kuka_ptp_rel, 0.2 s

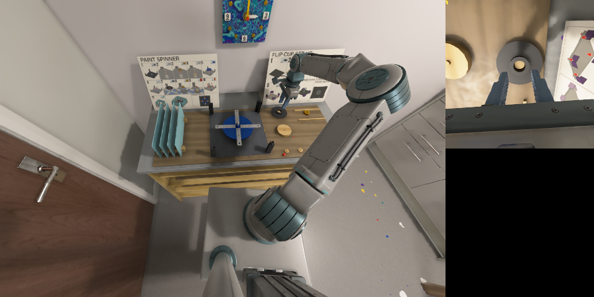R joints 45 54 53 82 -44 67 -86, 637 -144 85, 0 0 -100, 98 19 0, 35. Torso joints 514. Base. Camera -9 153 660, 51 3 -86, 5 -100 0

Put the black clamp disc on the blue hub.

PTP_REL {A1 -0.05, A2 0.17, A3 -0.11, A4 0.03, A5 -0.08, A6 -0.15, A7 0.02}
GRIP(55.2)
